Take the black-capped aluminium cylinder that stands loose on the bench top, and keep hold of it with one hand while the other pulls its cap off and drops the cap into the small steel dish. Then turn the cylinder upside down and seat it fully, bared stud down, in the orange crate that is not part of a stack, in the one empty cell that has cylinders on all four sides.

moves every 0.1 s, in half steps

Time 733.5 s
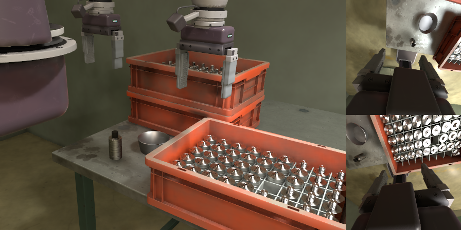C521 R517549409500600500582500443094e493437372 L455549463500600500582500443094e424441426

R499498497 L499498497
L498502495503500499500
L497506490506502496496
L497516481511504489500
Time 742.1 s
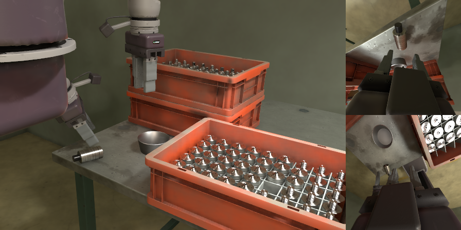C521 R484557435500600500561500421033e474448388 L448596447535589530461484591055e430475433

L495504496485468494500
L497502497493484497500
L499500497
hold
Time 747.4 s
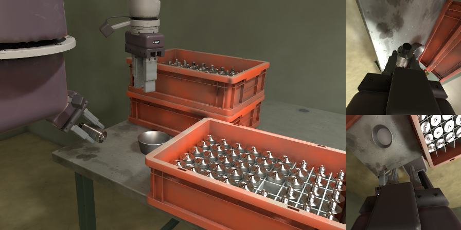C521 R484557434500600500561500421033e474447388 L452593447555574538552434554035e426482435

L507480499549558513500e484508507
L507478499550556514500e484506507
L507478499552556515500e484506507
R499498497 L509480499553554513500e485506509
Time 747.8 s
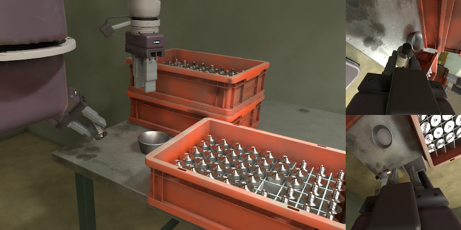C521 R484557434500600500561500421033e474447388 L453589447564566538571430501035e423483436

R491496501 L509478499555552514500
R482492508 L509478499557550514500
R465486516500502500500 L512476498559550513500
R450484523500504500500 L512476498560548511500
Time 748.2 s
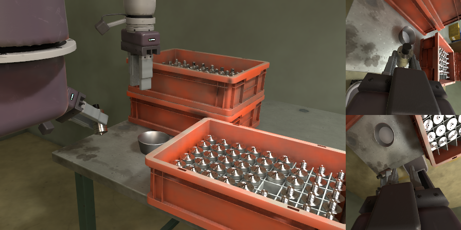C521 R481555436500600500560500420033e472447389 L456585447573557538568449447035e420484437

R433486531500504500500 L512474498560546511500
R425492536502506501500 L513472499560544511500
R430504534 L515470500556538512500
R443512529 L514472497548532509500
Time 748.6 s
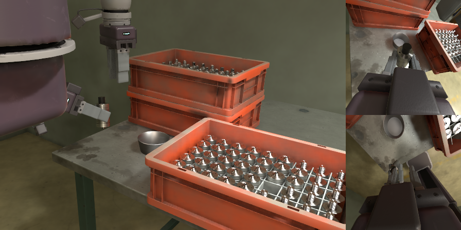C521 R466554444501600500557500418033e463450392 L458580448580548536548485414035e417484438

R460514518 L513474499533522505500
R477512508 L512480498516510502500
R490506503 L508486497506504500500
hold
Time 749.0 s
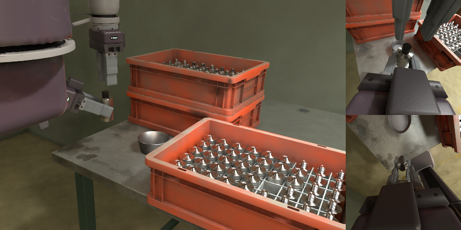C521 R460557447501600500557500418033e460454394 L461576448583544535538500408035e417481437

hold
hold
hold
R499502497
R499508497
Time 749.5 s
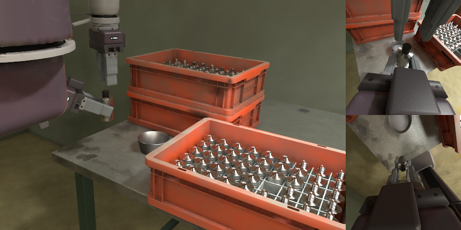C521 R460557447500600500558500418033e460454394 L461575448583544535538500408035e417481437

R497518497499500502500
R497528497
R497532497
R497528497
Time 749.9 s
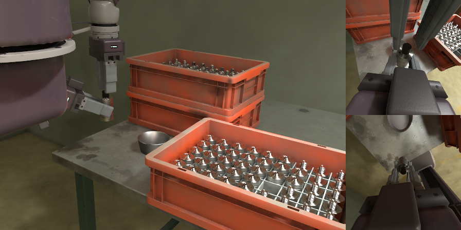C521 R459563447500600500558500418033e460458395 L461575448583544535538500408035e417481437

R499520497
R499510497
R500504496
hold
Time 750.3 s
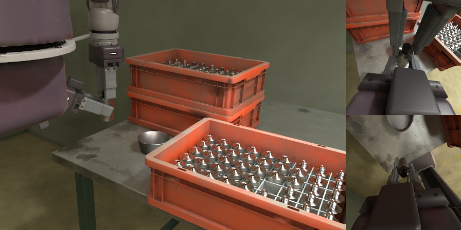C521 R459566447500600500557500418033e460461396 L461575448583544535538500408035e417481437

hold
R501498498500500500468
hold
hold
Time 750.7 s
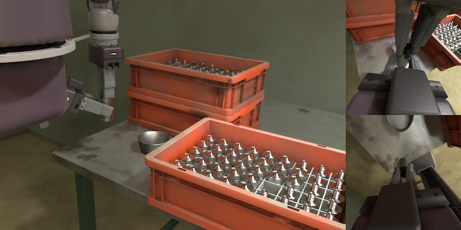C521 R459566447500600500558500418017e460461396 L461575448583544534538500408035e417481437

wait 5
R502498496
hold
hold
R502492496
R502488496
R502480496
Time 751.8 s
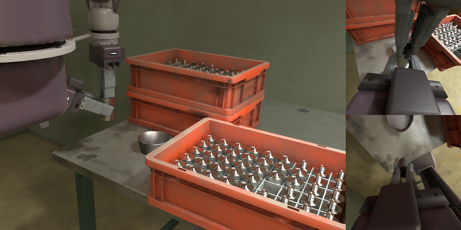C521 R459566447500600500557500418017e460460396 L461575448583544534538500408035e417481437

R502472496
R502468496
R502470496
R500476496
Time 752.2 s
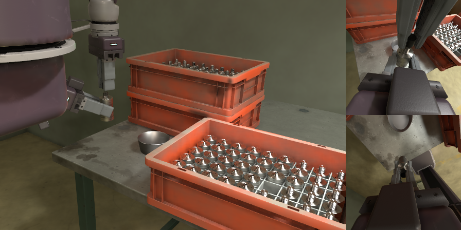C521 R459560447500600500558500418017e460456395 L461575448583544535538500408035e417482437

R499484497
hold
hold
R502498496
hold
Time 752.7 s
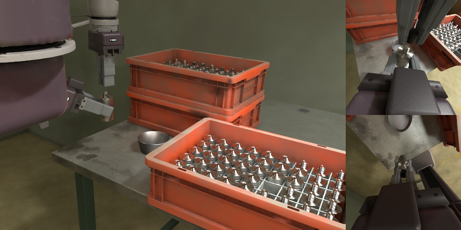C521 R459558447500600500558500418017e460455394 L461575448583544534538500408035e417481437

R503498497
R512500503502504501500
R527502509
R552508521507502499500
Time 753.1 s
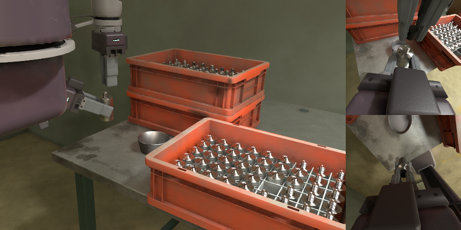C521 R462558448499600500556501417017e462456395 L461575448583544535538500408035e417481437

R573516534516496498500
R585532541524486495500
R589548542532476489500
R577562538534468486500
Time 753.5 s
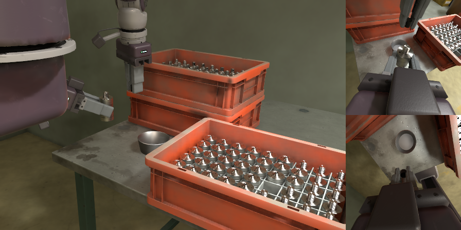C521 R479566457502599515564511424017e471462396 L461575448583544534538500408035e417481437

R562572534534462481500 L499498497
R546586525531460478500
R534594518526462478500
R523592512518470483500
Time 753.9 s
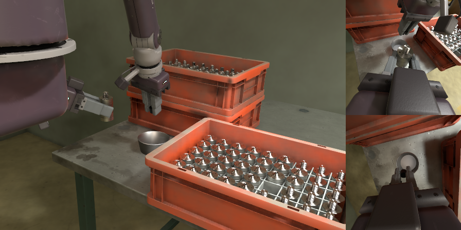C521 R489583463507593536584514447017e476477398 L461576448583544535538500408035e417482437

R514588508509480489500
R507566503505488493500
R504538500
R501516498
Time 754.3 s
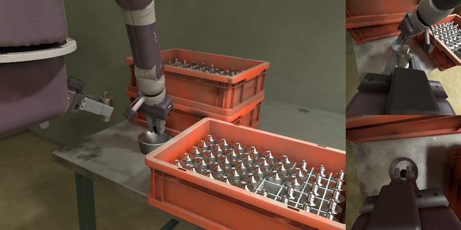C521 R492598465508591541589512456017e477491398 L461576448583544534538500408035e417482437

R499504497501500498500
hold
hold
hold
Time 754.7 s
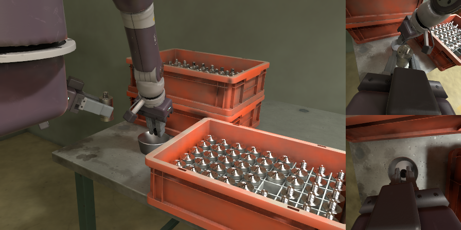C521 R492599465509591541589511456017e477492398 L461576448583544535538500408035e417482437

R499504497
R499510497
R496520498
R494524500
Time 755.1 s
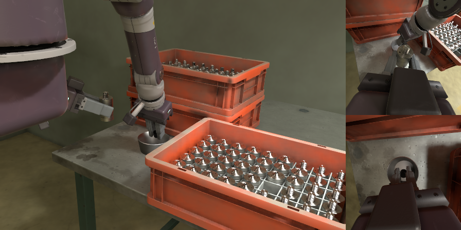C521 R491601465509591541589511456017e477495398 L461576448583544535538500408035e417482437

R494520500
R496512500500500500513
hold
R499500497
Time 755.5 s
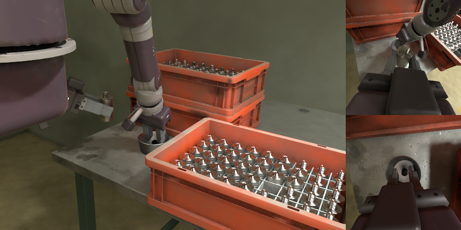C521 R490605465509591540589511456030e476499398 L461576448583544535538500408035e417482437

hold
hold
hold
hold
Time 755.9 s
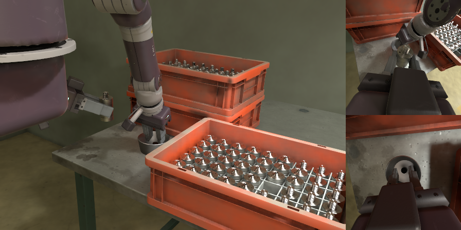C521 R490605465509591541589511456030e476499398 L461576448583544535538500408035e417482437

R500492496 L499496497494498500500
R500484496 L500494496486496498500
R500472496 L500490494471494497500
R500460496 L500488494458492496500
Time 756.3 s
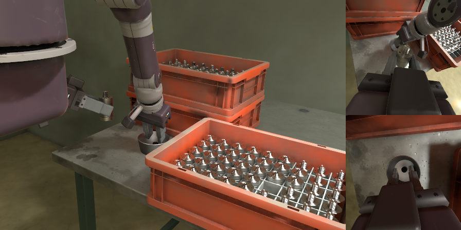C521 R490602465509591541589511456030e476495398 L461575447582547532541489409035e417479438

R498444495499500502500 L500486494446490495500
R499432493497500503500 L501484492439490495500
R499422491492502503500 L502482490436490493500
R498418488490504504500 L502480490436488493500
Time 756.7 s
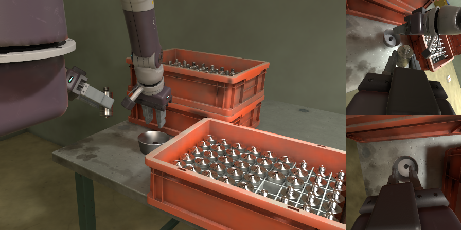C521 R490589464508592539589511456030e477482398 L461572446583554516546451426035e414471440

R497416486487506506500 L502480490435488495500
R497418481483508506507 L504480491435488495500
R496418479483508506500 L505478489434488493500
R495418474484508507508 L505478489434488493500
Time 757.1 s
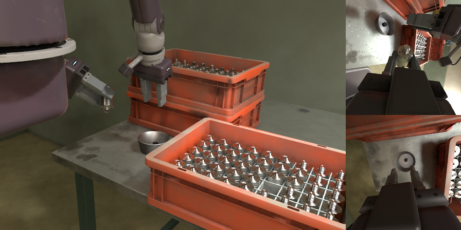C521 R490571461506596529586510450037e476466396 L462568445584554497549421462035e411467443

R493420469488508508500 L506478490436488493500
R492422462491508511507 L509478489436488493500
R489426457495506517500 L510478487434486493500
R486432454502504522504 L509478489433486495500
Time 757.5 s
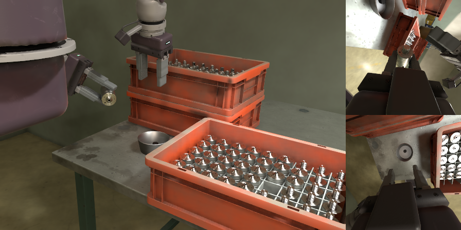C521 R488555454499597523582514445052e477452390 L464564443588544481546412508035e409469446

R482442449508502527500 L513480490436488493500
R481448445513500531500 L513480488436488493500
R480454442516498530500 L515480491436486493500
R479460440514496529500 L515482491436486493500
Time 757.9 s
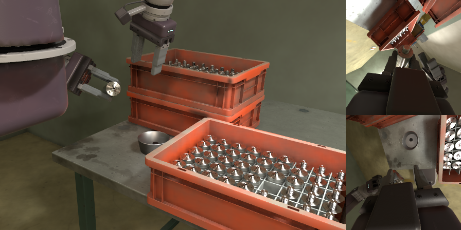C521 R484544443480593532577535447056e480440379 L466560441591529471540425553035e409475448

R474470442514494525500 L516484492436488493500
R468484450513492520500 L516486492436488493500
R468508472507492514500 L514488493442488494500
R475524492503492510500 L511490494450490495500
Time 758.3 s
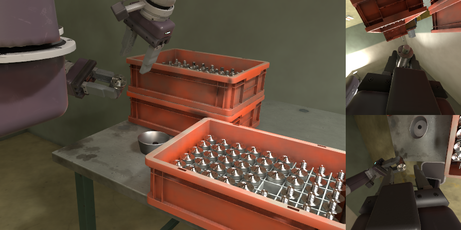C521 R478541433465586538573550454056e482437372 L470557439595511470531456584035e410483449

R483524504502494505500 L508494497465492497500
R490514503 L505496498479496498500
R496504500 L502496496490498498500
R497500497
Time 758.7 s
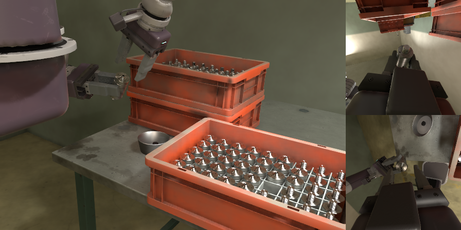C521 R476545434462585538573552456056e482440374 L471557439596503472527472592035e411486448

hold
L501498498
R501498498
hold
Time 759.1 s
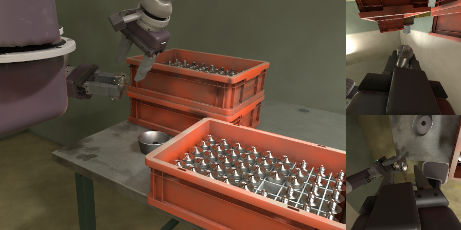C521 R475545434462585538573552456056e482440374 L471557439596503473527472592035e411486448

hold
hold
R496502498
R492506503
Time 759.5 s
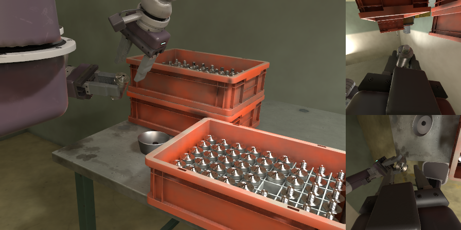C521 R475545435462585538573552456056e482440374 L471557439596503473527472592035e411486448

R486512507499500502500
R482518512497498501500
R482522512
R485522511
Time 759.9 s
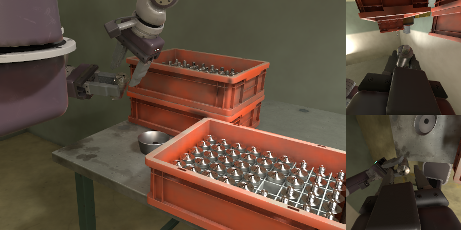C521 R472550438462585536574552456056e481443378 L471557439596503473527472592035e411486448

R489516506
R495510502
R498504499
hold
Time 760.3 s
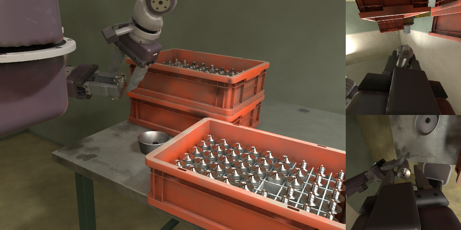C521 R470552438462585536574552456056e480446379 L471557439596503473527472592035e411486448

hold
R499498497502500501460
R499498497502500501460
R501498498500500500460
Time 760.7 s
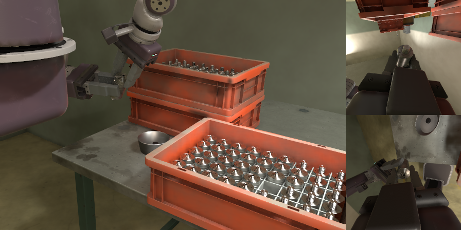C521 R470552438461585537573552457035e480446379 L471557439596503473527472592035e411486448

R501498498500500500490
R501498498500500500490
R500498496500500500490
hold
hold
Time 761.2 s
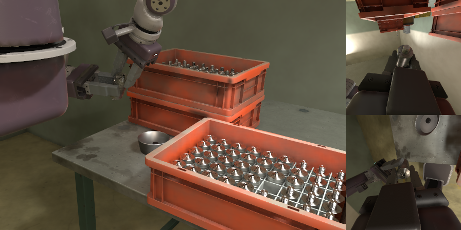C521 R470552438461585537573552457035e480446379 L471557439596503473527472592035e411486448

hold
R501498498
hold
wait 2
L499498497500500500525
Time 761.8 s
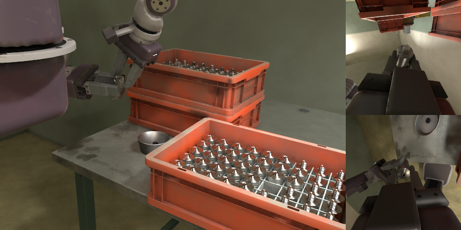C521 R470552439461585536573552457035e480446379 L471557439596503473527472592035e411486448

hold
hold
R499496497
R502492494 L494498498
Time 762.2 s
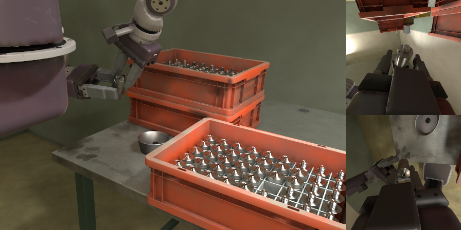C521 R470552438461585536573552457035e480446379 L471557439596503473527472592060e411486448

R508482490 L487498499
R523472479 L472496504
R544462466 L455496510
R569468452497500497500 L445496512
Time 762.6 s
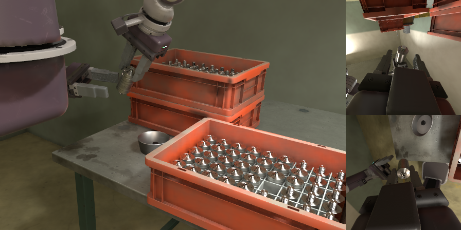C521 R478546434462585537574552457035e483442375 L464557441596503473527472592060e406486450

R592484444491500490500 L443496513
R605500439484500485500 L452496513
R612506435480502479500 L467496508
R613508434477502476500 L483498504
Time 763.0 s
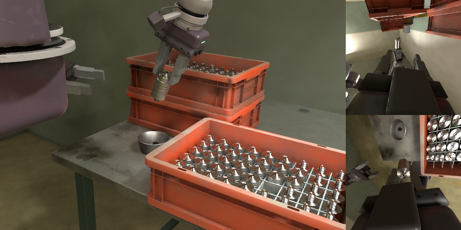C521 R500546421472592527579538451035e491438370 L455556444596503473527472592060e397485452

R611506435474502472500 L494498500
R611506435473500472500
R612504435474500472500
R612504435477502476500
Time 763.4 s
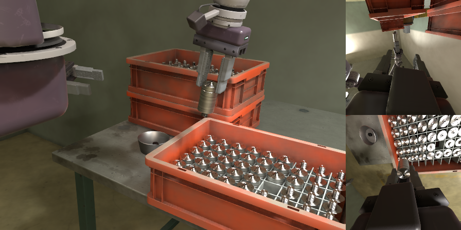C521 R523547408490599509583513446035e498438367 L454556444596503473527472592060e396485453

R611506435481502477500
R610514437485500483500
R606528440491500490500
R592546449496500494500
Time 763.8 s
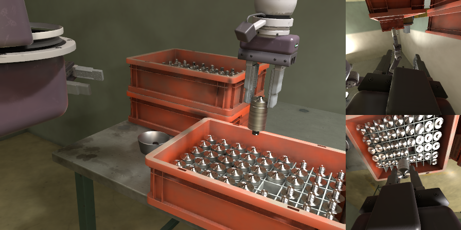C521 R546552396499600501584501446035e508443364 L454556444596503473527472592060e396485453

R568568461
R540572475
R518560488
R504544495
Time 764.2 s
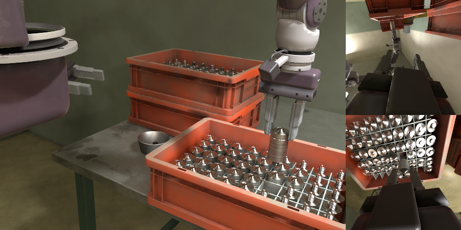C521 R554566391500600500584500446035e517455364 L455556444596504473527472592060e396485453

R499534497
R496526498
R498522499
R498514499
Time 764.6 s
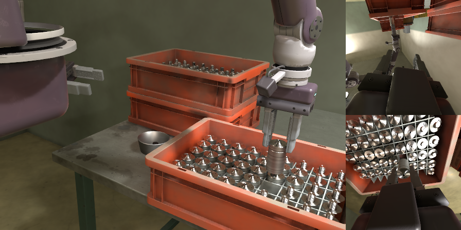C521 R554572391500600500584500446035e518460365 L454556444596503473527472592060e396485453

R499506497
hold
hold
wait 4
R497496501
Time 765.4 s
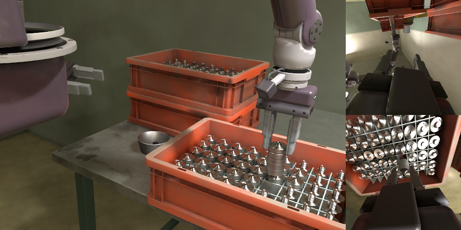C521 R554573391500600500584500446035e518461365 L455556444596503473527472592060e396485453

hold
hold
hold
R496502498
R496508498
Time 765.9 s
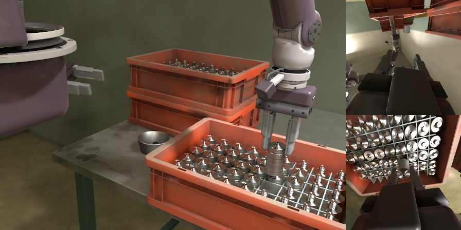C521 R553573392500600500584500446035e518461365 L454556444596503473527472592060e396485453

R496516498499500502500
R497524501498500504500
R497530501
R496532498
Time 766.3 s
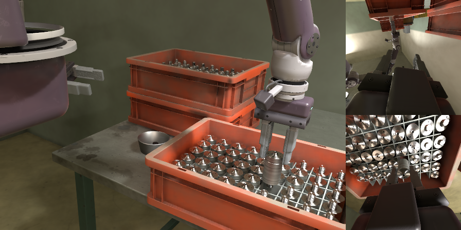C521 R553579392499600499584501446035e520466366 L455556444596503473527472592060e396485453

R496526498
R496520498
R500512500
R501508498
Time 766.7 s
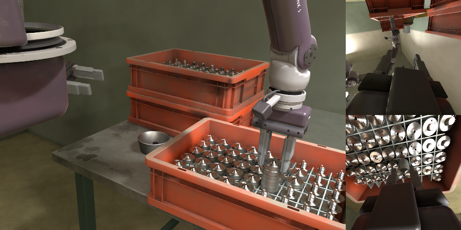C521 R553583392498600499584501446035e520470367 L454556444596503473527472592060e396485453

hold
hold
hold
R499500497
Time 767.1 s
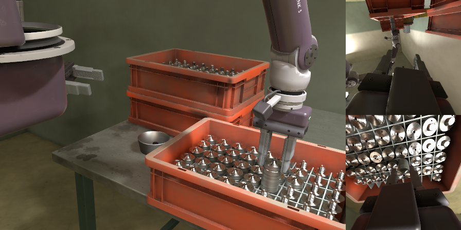C521 R553583392498600500584501446035e520470367 L454556444596503473527472592060e396486453

R497496497
R497494497
R500494496
R500498496
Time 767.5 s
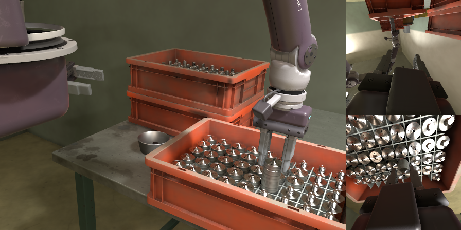C521 R553583392499600499584501446035e520469367 L455556444596503473527472592060e396485453

R499502497
R499504497
R501506498
hold
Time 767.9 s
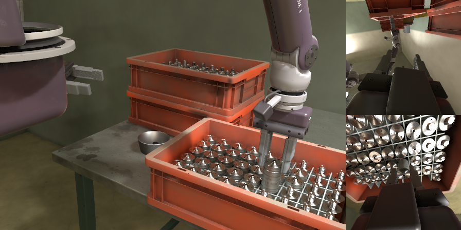C521 R553583392498600500584501446035e521470367 L454556444596503473527472592060e396485453

hold
R499500497
R497496497
R499494497
R501496498
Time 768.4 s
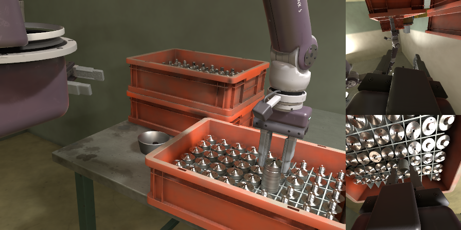C521 R553583392499600499584501446035e520469366 L455556444596503473527472592060e396485453

R501500498
R499502497
R500504500
R500504500
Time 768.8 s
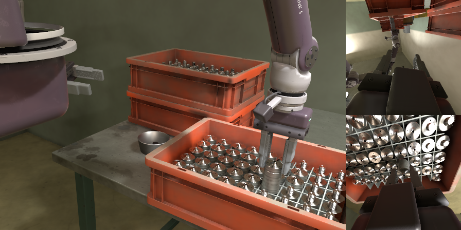C521 R554584392499600499584501446035e521470367 L454556444596503473527472592060e396485453

hold
hold
hold
R497502497
R499506497
